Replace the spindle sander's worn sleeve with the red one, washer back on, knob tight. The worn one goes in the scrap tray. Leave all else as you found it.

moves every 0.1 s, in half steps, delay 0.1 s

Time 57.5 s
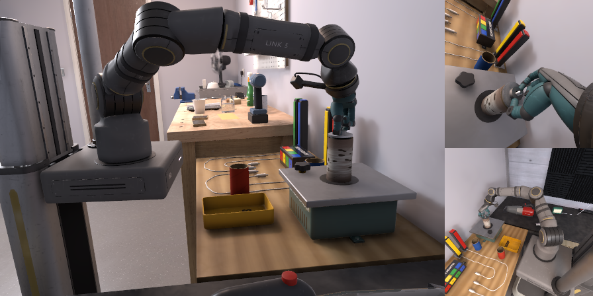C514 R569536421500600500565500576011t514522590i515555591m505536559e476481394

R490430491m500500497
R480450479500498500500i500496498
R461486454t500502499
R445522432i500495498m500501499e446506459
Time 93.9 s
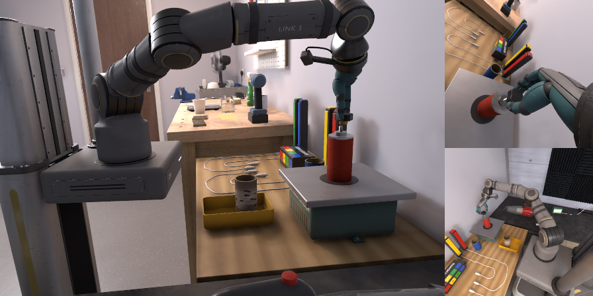C514 R568526422500600501540500592029t513519604i517560605m503562605e483484398

R490504501
R494506500
R497508499
R498510501
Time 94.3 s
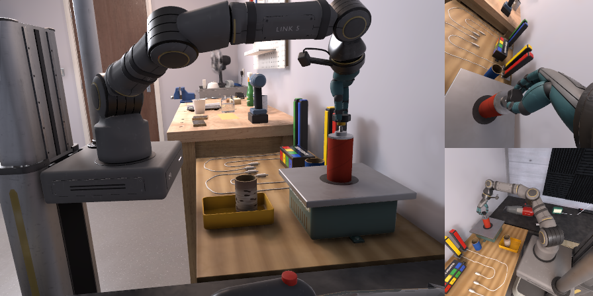C514 R567527422500600501540500592029t513519604i517560605m503562605e481484397

R500512500
R500512500
R500510500
R500506500
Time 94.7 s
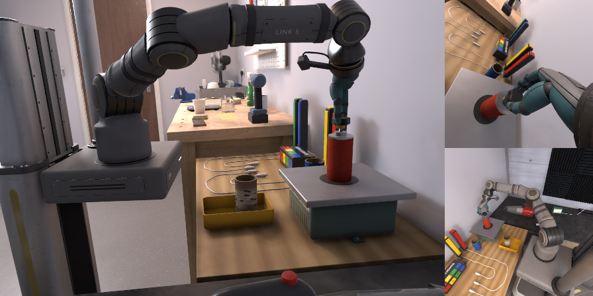C514 R567529422500600501540500592029t513519604i517560605m503562605e481484397

hold
hold
hold
R500502500500518500500t500516496m501493498
R501500502500540500500e467476484
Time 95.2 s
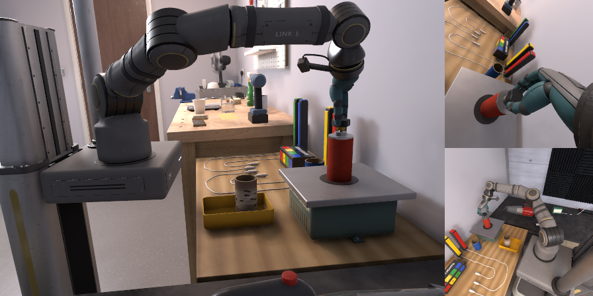C514 R567529422500600501541500591029t513519604i517560605m503562605e481484397

R501500502498578501500
R501500504498610501500
R501502504500634500500
R501504504500644500500
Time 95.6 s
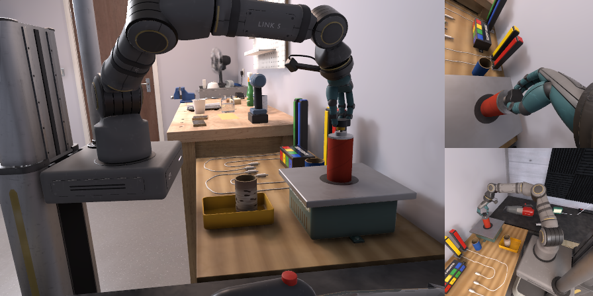C514 R567529423499600499582501558029t511519604i517560605m504562605e471471398

R501504502500646500500
R500502500500644500500
R501500497501642497500t505516496
R501498497501642496500e526478618
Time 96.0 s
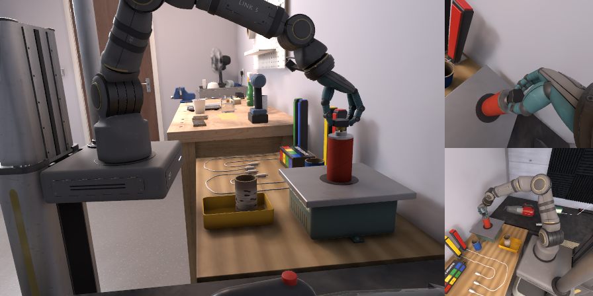C514 R568529423498600501598502481029t510521604i518561605m504564605e469454422

R501498497499644498500
R501498497497648499500t504513497i499488497m500490498
R501498497496650501500
R500500500496648501500t501511498i499489498m500492499
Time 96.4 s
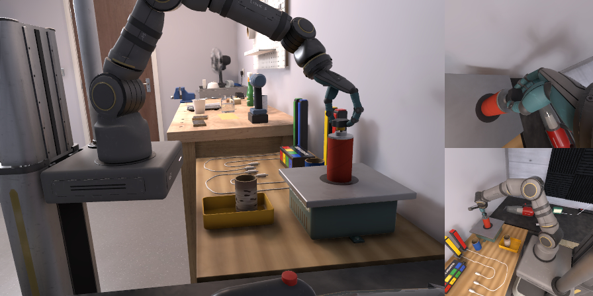C514 R569529422500600502554502416029t514520604i518561605m503563605e478457434

R499500503496626501500t499505499i500496500m500497500
R497500503496596501500t498501500i500501500m500502500
R497500503499546503500t499500500i500502500m500503500
R498500501499498503500t499499500i500502500
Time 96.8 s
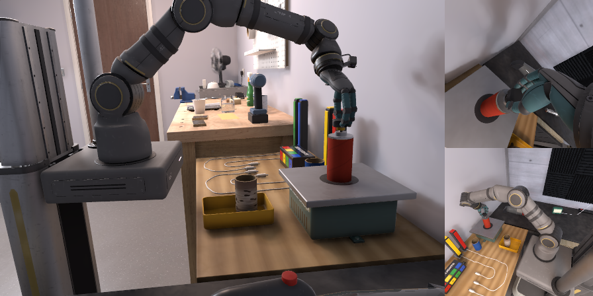C514 R569529422501600500498500400033t514519605i518563606m503565606e489467439

R499500498501444502500t499498500i500502500m500502500e464462481
R499500498500400500500t499495500i500504500m500504500
R499500498500370500500t499491500i500505500m500504500
R496498501500356500500t499491500i500503500m500502500
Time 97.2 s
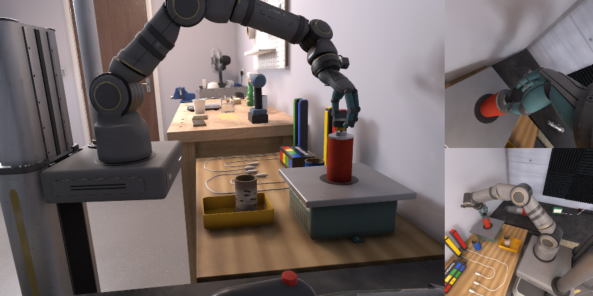C514 R569529422500600501540501408041t513514605i518568606m503569606e481459435

R496498501500354500500t500495500
R497500503500354500500t500499500m500499500e439476432
R498500501499356498500
R499500498501358497500
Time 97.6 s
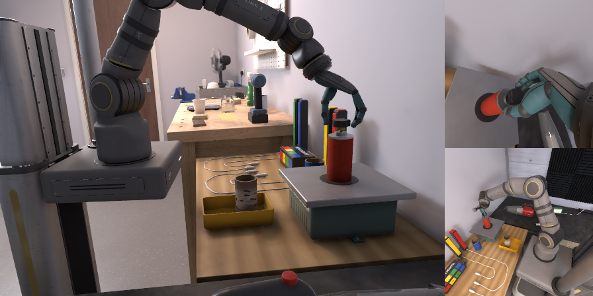C514 R568530423497600500594503467046t513510605i518569606m503569606e471454426

R501496497501358497500
R501492496503356497500e504606334
R502488493505352496500
R501488491507352496500t500501500m500499500
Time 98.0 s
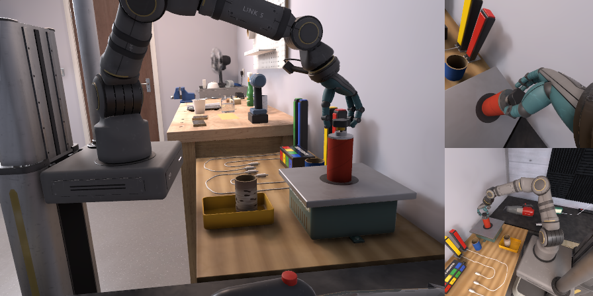C514 R568530423498600498589503545046t513510605i518569606m503568606e470467402

R499492490507370496500t500506500i500494500m500493500
R498500494506398498500t500512500i500488500m500488500
R497502497502444499500t500504500i500498500m500499500
R500502500500492500500t500508499i499496499m500499499
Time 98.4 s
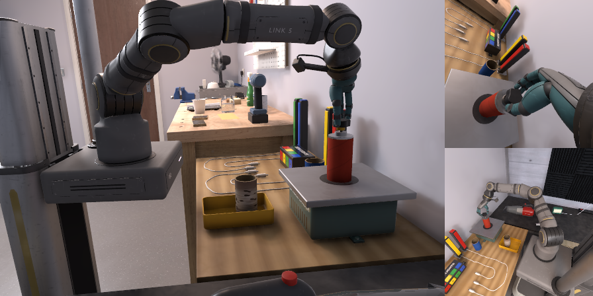C514 R568529422500600500547500588033t513516605i518561606m503561606e480483396

R501500502500546500500t500513497i499494498m500498498
R503500503500594500500t501515496i499492498m500496498
R501500504500626500500t501512498i500494499m500496500
R502502506500642500500t501512498i500494499m500496500
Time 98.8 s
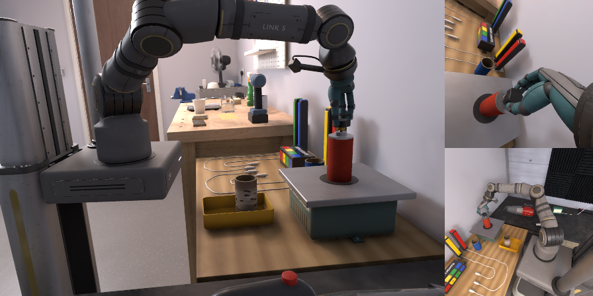C514 R568529422499600499577501564031t513517604i518560605m503561605e473473397

R503504503500646500500t501514497i500493499
R503502501502644499500t502516497i500492499m500495499e489396658
R504500499501644497500t504517496
R503496497501646497500
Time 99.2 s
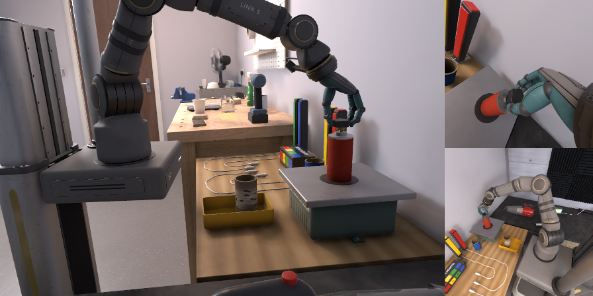C514 R568530423498600500599503489030t511518604i518560605m503561605e469455420

R503496497499648496500i499492498
R505496496497650497500e559522573
R505496496495650498500
R503496497496652499500
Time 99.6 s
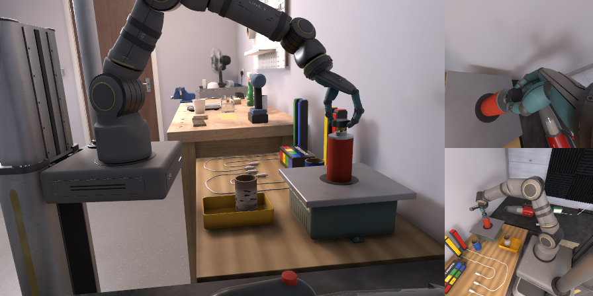C514 R569530422499600502560502420030t513519604i518560605m503562605e477456434

R501496497496636499500t501508499i500495499m500497499
R499498498496608501500t500501500i500501500m500501500
Rt500499500
R498498501498512501500i500502500m500502500
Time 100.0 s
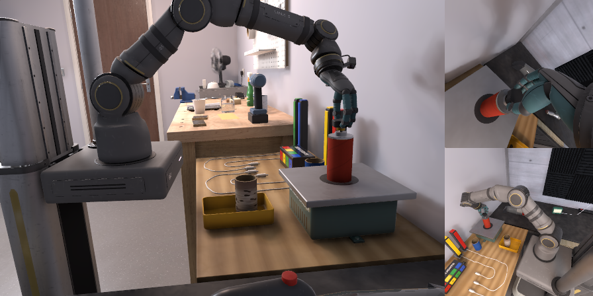C514 R569530422500600501499501400033t512517604i518562605m503563606e490467439

R498498501498458501500t501498500i500502500m500502500
R498498501500410500500t500498500i500503500m500503500
R498498501500376500500t500494500i500506500m500505500
R497498503500360500500i500505500e411434456
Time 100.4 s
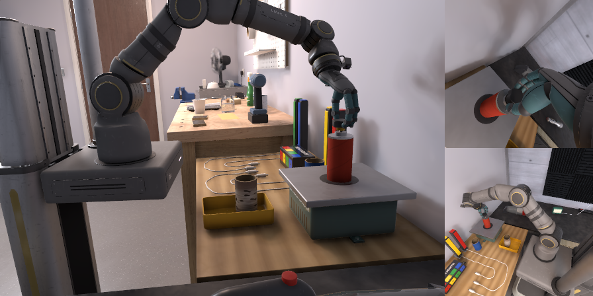C514 R569530422500600501535501406039t512514604i518565605m503566606e482460437

R497498503500354500500t500496500m501502500
R495500504500356500500
R496502501500356500500
R497502499501358497500e467518380
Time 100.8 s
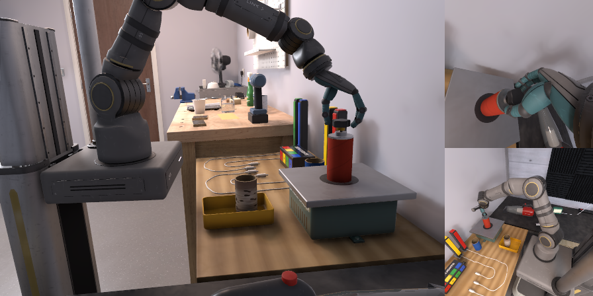C514 R568530423498600500592502461045t512511604i518568605m504569606e471453428

R501498496501358497500
R502492495503356497500
R502486493505354496500
R502486493507352496500
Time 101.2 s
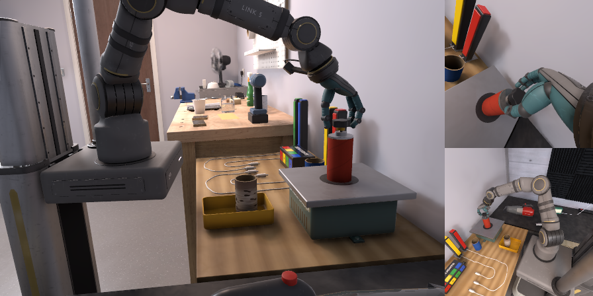C514 R568530423498600498592503539045t512511604i518568605m504569606e470464404

R499492492508362497500t500505500i500495500m500495500
R497498492506390498500t500511500i500490500m500490500
R497502497504422499500t501503500i500498500m500499500
R497502499502458499500t501507499i499497499m500499499
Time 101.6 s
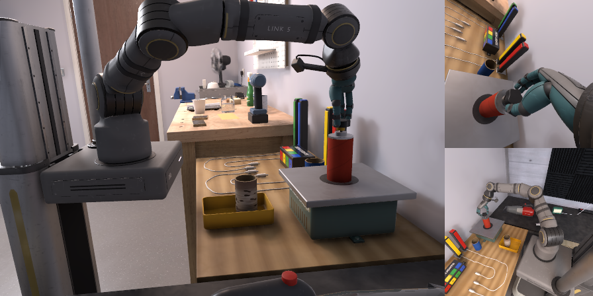C514 R568529422500600500548500588034t513516605i518562605m504562606e480482397

R500502500500480500500t500512498i499496499m500499499
Rt500516497i499492499m500496499
Rm500497499
Rt499516496i500490498m500494499
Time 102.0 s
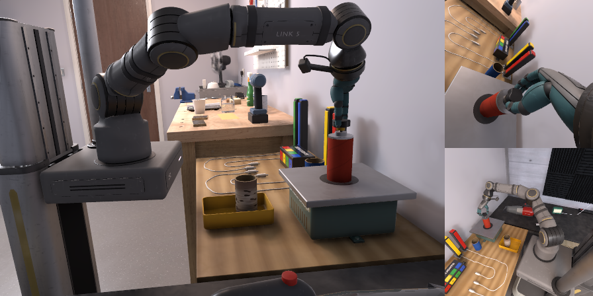C514 R567529422500600500540500592031t515518604i517561605m504562605e482484398

R503500501500502500500
R503500503500516500500
R503500503500534500500t499516496
R505500502500570500500m500496499e449450488
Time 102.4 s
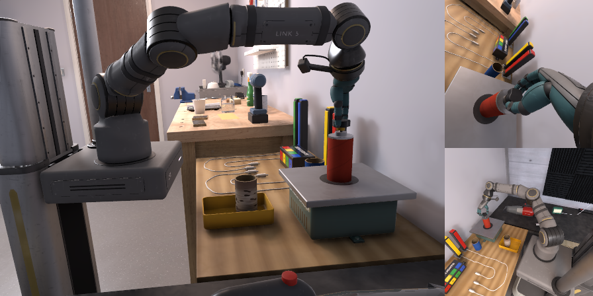C514 R567529422500600500545500589030t514518604i518560605m504561605e480482397

R506498504500606500500
R506500504500632500500
R506502504500644500500
R505504502500648500500
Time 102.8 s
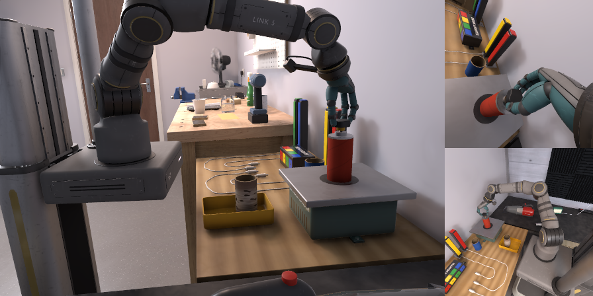C514 R568530423498600499589502545030t513517604i518559605m503561605e470467402

R504502501499646498500t502518496i499494499
R504498499501648497500e506436654
R505496496501648496500t506518496
R505496496500650494500
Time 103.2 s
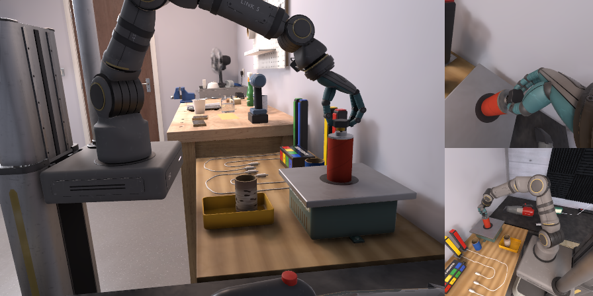C514 R568530423497600501594503466030t511519604i517560605m503563605e471454426

R506496494496652495500t506515496i500491498m500494499
R505496496497652497500
R505498496495652498500t503514497i500492498
R501498497497630499500t501506499i500496500m500498500
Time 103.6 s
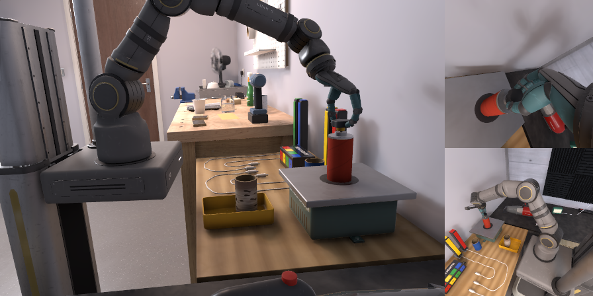C514 R569530422499600502538502407030t514519604i518560605m503562605e482460437

R500498500496600499500t499500500i500501500m500501500
R500498500497552499500t500499500i500501500m500502500
R498498501497504499500t500498500i499502500
R497498499499450498500t500497500i499502500m500502500e463460483
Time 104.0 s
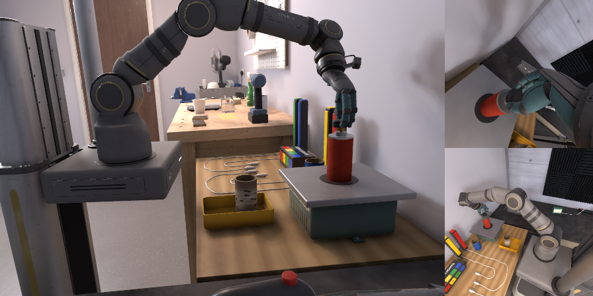C514 R569530422499600500502500400034t513518604i518563605m503565606e490468440

R497498499501404497500t500496500i499504500m500503500
R498498501502372499500t500493500i500506500m501506500
R497498503500358500500i500504500m501503500
R497500503500354500500m500501500
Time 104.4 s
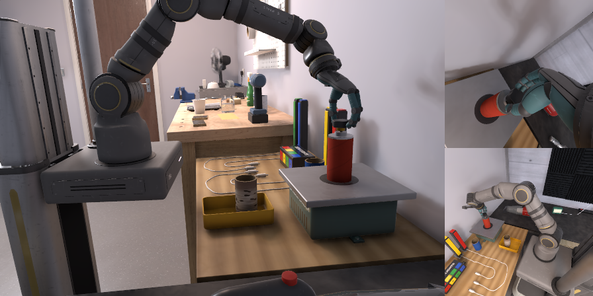C514 R569530422499600501557501418044t513512604i517568605m503570606e478457435

R496500501500356500500
R496500499502358499500e455494405
R497500499501360497500
R501498496503358497500
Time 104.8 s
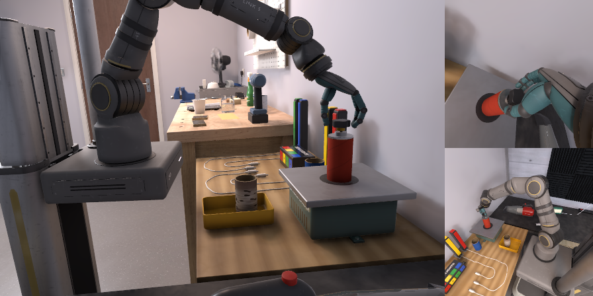C514 R568531423497600500599503484046t513510604i517568605m503569606e470454422

R502492495504356494500
R502488493505354496500
R501486491507352496500
R499492492506368498500t500506500i500494500m500494500
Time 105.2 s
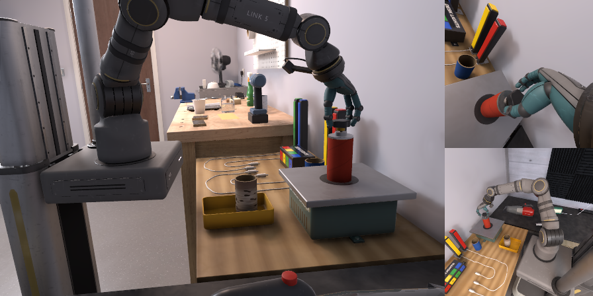C514 R568529423499600498579502561046t513510604i517568605m503569606e473471400

R497500492506394498500t500512500i500489500m500488500
Rt500504500i500498500m500499500
R499502498502488499500t500507499i500499499m501501499
R503502501500542500500t499511498i500497499m501501499e469472489
